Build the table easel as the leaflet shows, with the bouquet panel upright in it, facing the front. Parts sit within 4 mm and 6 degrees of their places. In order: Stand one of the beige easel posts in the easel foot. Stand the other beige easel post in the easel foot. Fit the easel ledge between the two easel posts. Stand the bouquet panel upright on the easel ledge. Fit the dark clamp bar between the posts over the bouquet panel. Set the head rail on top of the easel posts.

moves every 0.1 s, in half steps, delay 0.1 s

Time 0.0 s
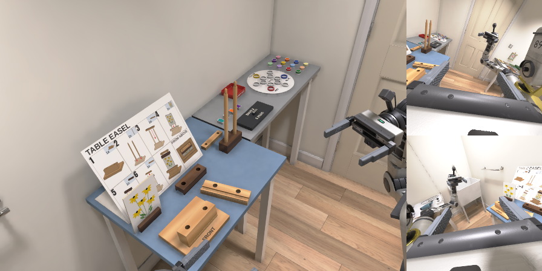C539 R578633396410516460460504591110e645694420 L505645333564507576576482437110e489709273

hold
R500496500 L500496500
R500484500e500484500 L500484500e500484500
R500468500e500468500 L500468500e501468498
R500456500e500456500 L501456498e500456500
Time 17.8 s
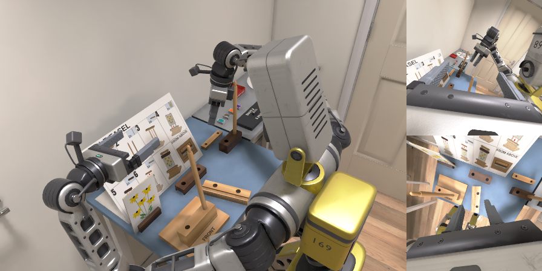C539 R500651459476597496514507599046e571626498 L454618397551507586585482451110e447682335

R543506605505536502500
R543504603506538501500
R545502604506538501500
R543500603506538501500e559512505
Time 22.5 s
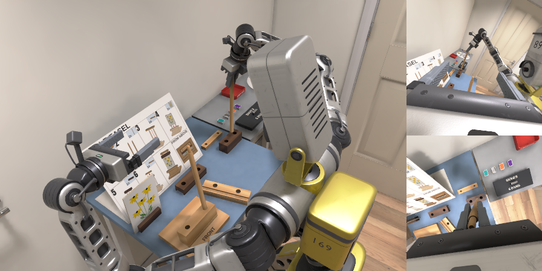C539 R512655511478595520568500573015e589634503 L454618397551507586585482451110e447682335

R429482415496476498500e440468488
R428482412496476500500
R428482412496474500500
R428484412496474498500
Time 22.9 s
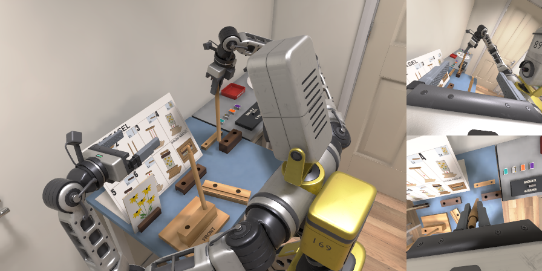C539 R495650490476596512551502586015e574628499 L454618397551507586585482451110e447682335

R428484411496474498500
R432484408496474500500
R437486406496472500500
R443488402496472498500
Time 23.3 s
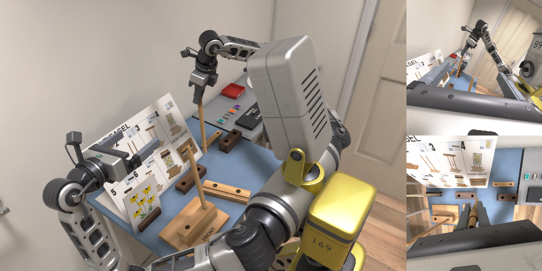C539 R480648470475597504533505594015e558624492 L454618397551507586585482451110e447682335

R449490398496472498500
R456492394496470500500
R463494393496470500500
R469498389494470499500
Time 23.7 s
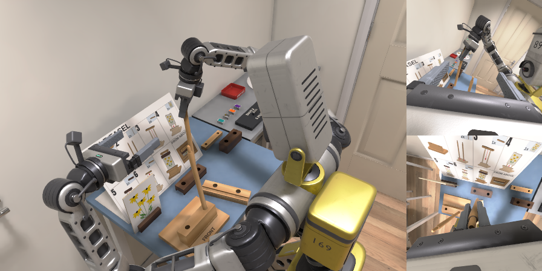C539 R471646447476597496512507599015e544621482 L454618397551507586585482451110e447682335

R476500388494468499500
R480502388496468498500
R483502387496470498500
R484502385494468499500
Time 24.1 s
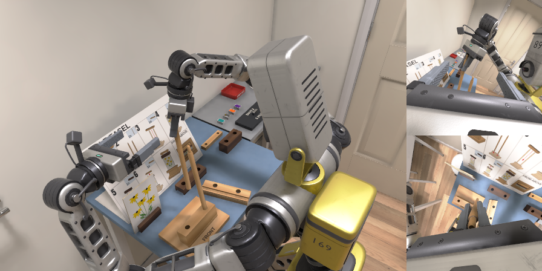C539 R468646425479597488491510599015e533621470 L454618397551507586585482451110e447682335

R483502387494468499500
R484506394496472498500
R492520420498480499500
R500534452497488501500
